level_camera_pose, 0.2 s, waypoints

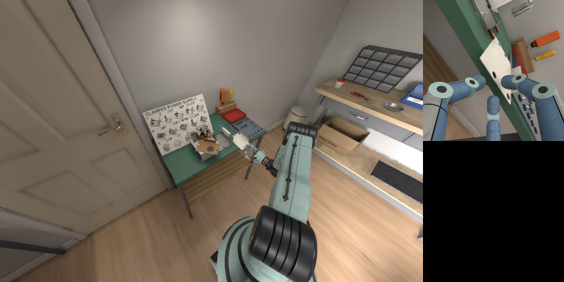R 257 770 649, -55 17 82, 64 -55 54, 25, tips 0 -20 147, 18 10 147, -18 10 146. Base. Camera 769, 0 73 68, 100 0 0
R564692412445517582564445554025t500500500i500500500m500500500 B500500500

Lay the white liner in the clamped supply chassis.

R562692416445518582563445554025i499500499m501500500
